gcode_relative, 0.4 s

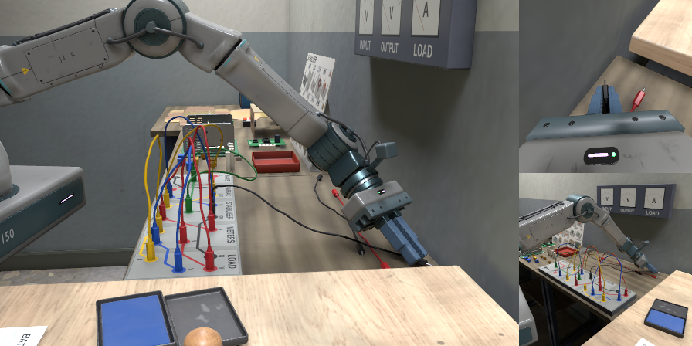R 829 -27 15, 59 -50 -64, -65 -76 0, 10. Base. Camera 695 -800 354, -13 96 -26, 99 14 -1

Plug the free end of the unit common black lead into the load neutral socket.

G91 G1 X-15.4 Y-2.7 Z26.0 A2.8 B3.4 C0.6 S0.3
